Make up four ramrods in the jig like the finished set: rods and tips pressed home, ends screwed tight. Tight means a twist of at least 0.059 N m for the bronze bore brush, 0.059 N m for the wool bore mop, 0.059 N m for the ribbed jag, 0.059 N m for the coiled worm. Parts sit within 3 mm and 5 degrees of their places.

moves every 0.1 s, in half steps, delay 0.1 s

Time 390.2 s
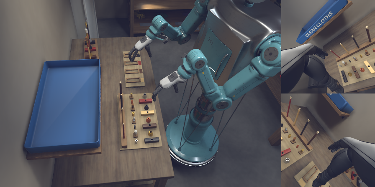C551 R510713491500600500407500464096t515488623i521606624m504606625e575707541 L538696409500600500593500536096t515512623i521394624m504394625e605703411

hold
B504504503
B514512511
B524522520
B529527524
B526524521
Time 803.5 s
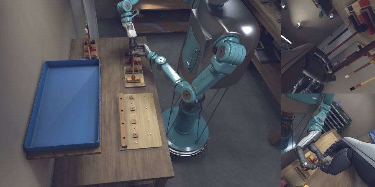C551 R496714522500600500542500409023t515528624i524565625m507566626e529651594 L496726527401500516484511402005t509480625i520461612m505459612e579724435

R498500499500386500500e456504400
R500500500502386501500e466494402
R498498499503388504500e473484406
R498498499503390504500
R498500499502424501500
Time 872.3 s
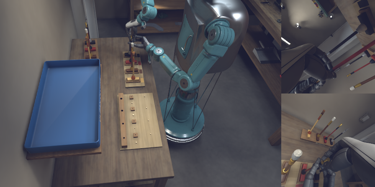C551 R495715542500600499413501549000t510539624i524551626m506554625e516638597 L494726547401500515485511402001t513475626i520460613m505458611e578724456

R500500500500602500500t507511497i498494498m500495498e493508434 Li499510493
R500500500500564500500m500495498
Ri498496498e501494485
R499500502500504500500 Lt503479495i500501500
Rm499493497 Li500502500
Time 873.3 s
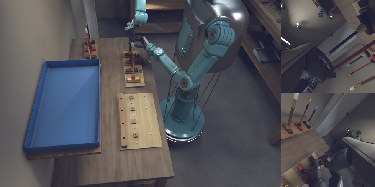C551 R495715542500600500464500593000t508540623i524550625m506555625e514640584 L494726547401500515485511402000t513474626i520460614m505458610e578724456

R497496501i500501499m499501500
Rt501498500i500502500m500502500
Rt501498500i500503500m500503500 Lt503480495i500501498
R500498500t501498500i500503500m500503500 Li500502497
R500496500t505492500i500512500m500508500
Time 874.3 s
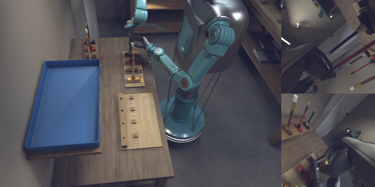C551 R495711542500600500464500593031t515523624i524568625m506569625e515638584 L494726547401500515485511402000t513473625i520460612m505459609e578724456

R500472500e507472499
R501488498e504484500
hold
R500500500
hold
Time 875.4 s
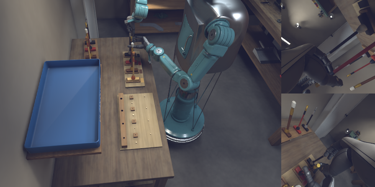C551 R495705542500600500464500593029t515525625i524568625m507569625e516632585 L494726547401500515485511402023t522502624i519466611m505462610e578724456

Li500497501
Lt497501499m500499499
hold
Lt499500500
hold
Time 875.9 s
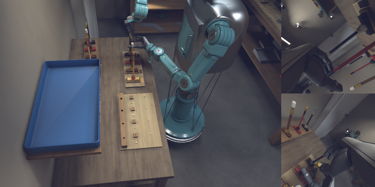C551 R495705542500600500464500593029t515525625i524568625m507569625e516632585 L494726547401500515485511402031t515507623i520462612m505460609e578724456

hold
hold
R497500523500492500500i500501500e507478517 L521500504
R493502550500482500500e513466545 L541500507
R491502576500474500500 L552500526t501499500
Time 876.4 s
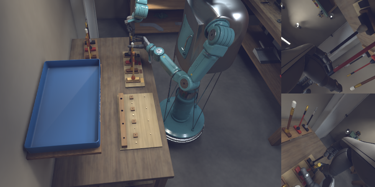C551 R494705544500600500462500592029t515525625i524569625m507569625e516631586 L496726547401500515485511402031t514507624i520462612m505460609e579725455

R490504587500470500500 L547500548t501497500
R492502574500476500500e519504588 L524500572
R495502551500476500500 L499500587t500497501e489496580
R495502527500448500500 L474500579e462486571
R497502510500414500500 L456500556e440476548
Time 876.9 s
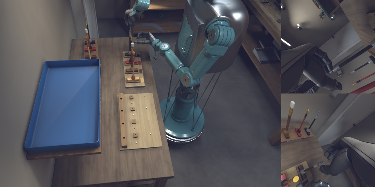C551 R492705562500600500441501581030t515524625i524569625m507569625e521628607 L504726561401500515485511402028t515504624i520462612m505460609e582726467

R502500501500398500500 L449500530e436474524
R503500499500394500500 L453500512e445476508
R503500499500394500500e559540601 L467502499e462482496
R500500500500396500500 L479500494e475488492
R499500502499402502500 Le487494494
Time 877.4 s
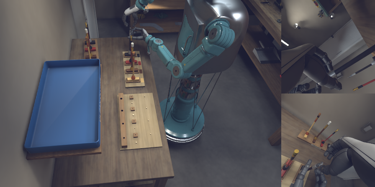C551 R493706563501600500400501504030t515524625i524569625m507569625e533631629 L493726569401500515485511402027t514503625i520462612m505460609e568720473

R499502502498408499500
R499502502498416499500
R499500502498424499500e518512518
R497498501500430500500e505526512
R497500501500430500500e496540507
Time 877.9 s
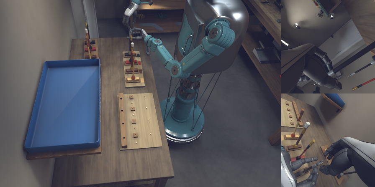C551 R493706564501600500429501430030t515524625i524569625m507569625e544636641 L492726569401500515485511402027t514503625i520462612m505460609e567719473

R497502501500426500500e486552502
R500500500499422502500e479552489 L498500499
R500500500499414502500
R500502500500402500500
R499502497500394500500
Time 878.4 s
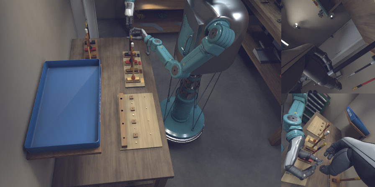C551 R492706564500600500491500400030t515524625i524569625m507569625e539647640 L492726569401500515485511402027t514503625i520462612m505460609e567719473

R499500497500392500500e436510427
R500500500500394500500
R500500500500394500500e444500416
R500502500502392501500e450492412
R498500499501392503500
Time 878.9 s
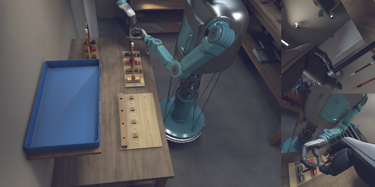C551 R492706564501600499583499445030t515524625i524569625m507569625e521650617 L491726569401500515485511402027t514503625i520462612m505460609e567719473

R498502499502394501500e468488421
R498502499504396502500e477478430
R497500501503424504500e486474453
R499500502502466501500
hold
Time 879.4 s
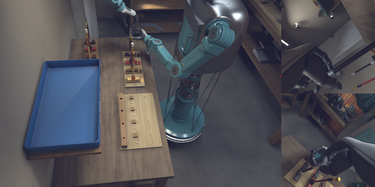C551 R492706563500600500598500521030t515524625i524569625m507569625e516647603 L491726568401500515485511402027t514503625i520462612m505460609e567719473

hold
hold
hold
Lt500485500
R500500500 Lt501469500
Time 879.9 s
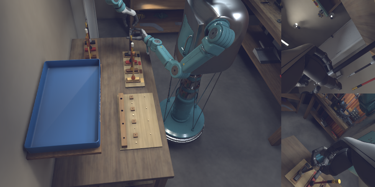C551 R492706564500600500597500524030t515524625i524569625m507569625e516646602 L491726569401500515485511402027t514503625i520462612m505460609e567719473

Lt499471500
Lt500477499
Lt499477496i500501499m500501500
Lt499474494i499504497m500503499
Lt498475494i499507495m500506498
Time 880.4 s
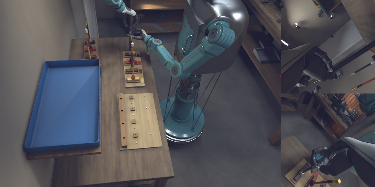C551 R492706564500600500597500524030t515524625i524569625m507569625e516646602 L491726569401500515485511402004t513477626i520459614m505457611e567719473

Li500510492m499509496
Lt499477494i500511491
Li501511490m499509494
hold
hold
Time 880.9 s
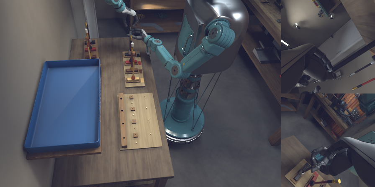C551 R492706564500600500597500524030t515524625i524569625m507569625e516646602 L491726569401500516485511402003t512477626i520460612m505459611e567719473

R501524503t500504500i500497500m500498500
R503546504t500506500i500495500m500495500
R501550503t500506500i500495500
R499542502t500505500i500495500m500495500
R500526500t500505500i500495500m500495500
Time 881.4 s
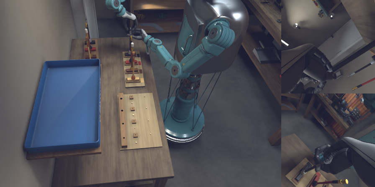C551 R492715564500600500597500524020t515530625i524565625m507565625e516650603 L491726569401500515485511402003t512478626i520460612m505459611e567719473

R500512500t500505500i500495500m500495500
Rt500505500i500494500m500495500
Rt500505500i500494500m500495500
Rt500505500i500494500m500499500
Rt500505500i500494500m500501500
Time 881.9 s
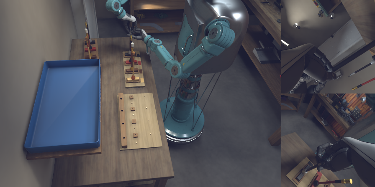C551 R492717564500600500597500524006t515537625i524556626m507558626e516652602 L491726569401500515485511402003t512478626i520460612m505459611e567719473

R502502501t500503499i499499499m500498499
Rt500506497i499498498m500495498
Rt501507497m499493498
R500502500500508500500m499495498e500492500
R500502500500546500500
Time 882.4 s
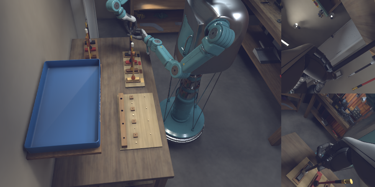C551 R492718564500600500597500524002t515539624i524553624m506558625e516652602 L492726569401500515485511402003t512478626i520460612m505459610e567719473

R500502500499588502500t500507498
R501502503500608500500m500495498e525506571
R501502503500612500500t500508497i499498500
R500500500500612500500t501509497m500493498e544496587
R500500500500612500500m500493497
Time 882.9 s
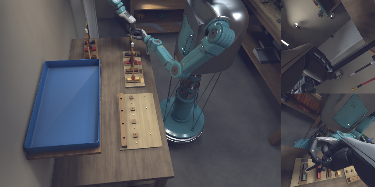C551 R492718565500600501582501443001t515539624i523553625m506558625e521653616 L491726568401500515485511402003t512478626i520461611m505459610e567719473

R502502501500612500500t500509497
R500502500499612502500e563486579
R500502500499604502500
R500502500499594502500e544466542
R498502499500584500500
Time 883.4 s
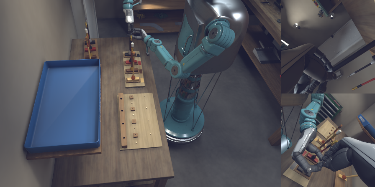C551 R493718565500600501497501400001t515540624i523552625m507559626e536650637 L491726569401500516484511402003t512478626i520460611m505459611e567719473

R497502501500570500500
R499502502500562500500
R500502500500560500500e511496510
R500502500502562501500e510526512 Le501502503
R500502500502570501500e506546510
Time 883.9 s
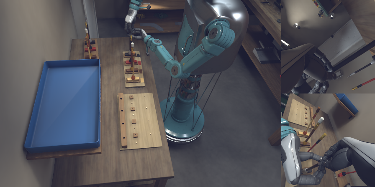C551 R493718564501600500439500421001t515540624i523552625m507558625e541643641 L491726569401500516485511402003t512478626i520461611m505459611e567719473

R497502501502576501500e496550503
R496502503502588501500
R497502501502604501500
R496502500502612501500
R496502500502614501500e427514418
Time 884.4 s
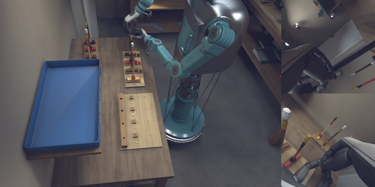C551 R493718564501600499401501489001t515540624i523552625m507558625e537653638 L491726569401500516484511402003t512478626i520461611m505459611e567719473

R496502503502614501500e429506406
R498502504503614499500e438504401
R499502502503614499500e447486402
R501502503503612499500e457460407
R501500503503582499500e474462436
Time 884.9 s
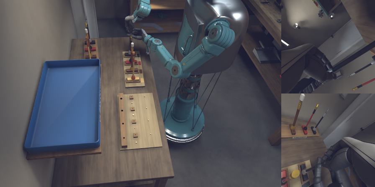C551 R492718564500600498441501580001t515539624i523552625m507558625e521653615 L491726569401500516484511402003t512478626i520461611m505459611e567719473

R501500503503538499500i501500500m499492497
hold
hold
Rt500509497m500494497
Rt500504499m500497499
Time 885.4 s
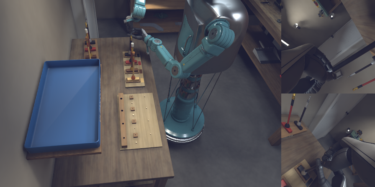C551 R492718564499600499464500593001t515539624i524552625m506557625e517648607 L492726569401500516484511402003t511478626i520461611m505459611e567720473

Rt499500500m500501500e500488496
Rt500499500i500501500
R502500501t500499500i500502500m500502500
Rt500499499i500503500m500503500
Rt500497499i500505500m500505500
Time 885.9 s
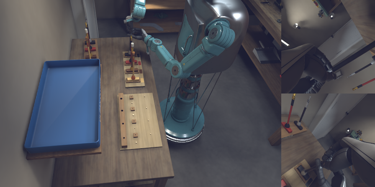C551 R492718564499600500464500593006t515536625i524554625m506559625e517647606 L492726569401500515485511402003t511478626i520461611m505459611e567719473

R500500500t500495499i500507500
Rt500495500i500507501
Rt500497501
R500500500500498500500t500499501
R500500500500466500500t500501500e506480514
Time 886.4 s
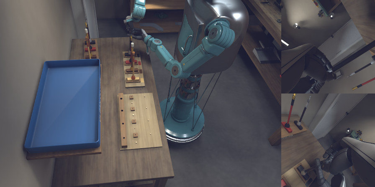C551 R492718564500600500464500593017t515530624i524562625m506563625e517647606 L491726569401500515485511402003t511478626i520461611m505459611e567719473

R500500500500422500500t500501500
R502500501500396500500
R502498501500388500500
R502498501500388500500
R502500501500388500500m500499500e563494592
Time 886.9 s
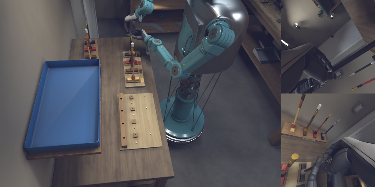C551 R492718564500600500408500540016t515531625i524562626m506563625e523643619 L491726569401500516485511402003t511478626i520461611m505459611e567720473

R502500501498388499500
R502500501498388499500e566492569
R499500502498402499500
R497498501498422499500
R497500501498432499500
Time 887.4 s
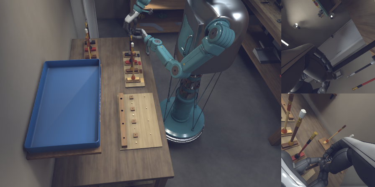C551 R493718564501600500415501447016t515531625i524562626m506562625e539641638 L491726569401500516485511402003t511478626i520461611m505459611e567720473

R499500502500436500500
R496498503499442502500e498486495
R496498500499446502500e498518504
R498500499500448500500e497546510
R502500501500446500500
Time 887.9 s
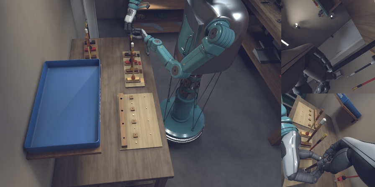C551 R492718564500600500459501409016t515531625i524562626m506562625e540641639 L491726569401500515485511402003t511478626i520461611m505459611e567719473

R502500501500430500500e487558496
R500500500500412500500
R500502500500398500500
R498498499499392502500
R499500497500388500500
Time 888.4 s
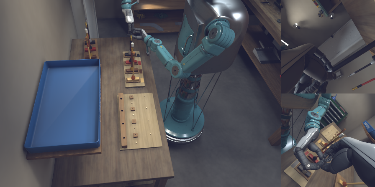C551 R492718565500600500529500404016t515531625i524562626m506562625e534651635 L491726569401500515485511402003t511478626i520461611m505459611e567720473

R501500498500386500500e438506410
R500500500500386500500
R497500501502388501500e453492407
R498500499504388502500
R498498499503386504500e474486427
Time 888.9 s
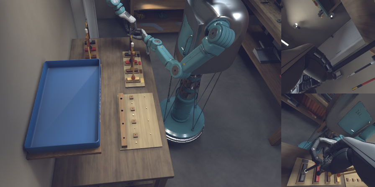C551 R492718564501600499597499476016t515531625i524562626m506562625e519653613 L491726569401500515485511402003t511478626i520461611m505459611e567719473

R499500502502414501500
R499500502502460501500
hold
R499500502
Rt500501500i500499500
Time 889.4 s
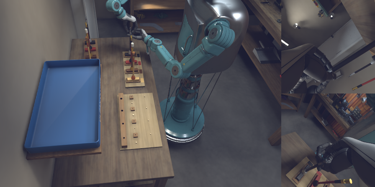C551 R492718564500600499597500525016t515531625i524562626m506562625e516652602 L491726569401500515485511402003t511478626i520461611m505459611e567719473

Rt500505500i500494500m500495500
hold
Rt500505500i500494500m500495500
Rt500505500i500494500m500495500
Rt500505500i500494500m500495500
